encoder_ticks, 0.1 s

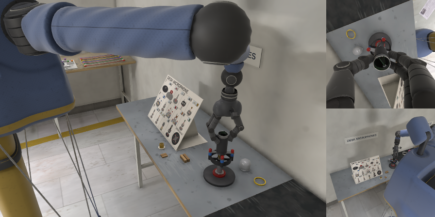R joints 101 68 -117 109 -72 0 -18, 641 -504 209, -2 3 -100, -85 53 3, 35, tips 0 -29 176, 15 28 178, -15 28 178. Torso joints 871. Base. Camera -54 -1106 797, 50 74 -45, 82 -57 -3
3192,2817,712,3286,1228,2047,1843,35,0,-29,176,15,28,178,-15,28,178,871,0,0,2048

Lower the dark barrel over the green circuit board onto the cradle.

3180,2827,731,3291,1227,2041,2117,20,0,-18,172,15,19,176,-15,18,175,869,0,0,2048
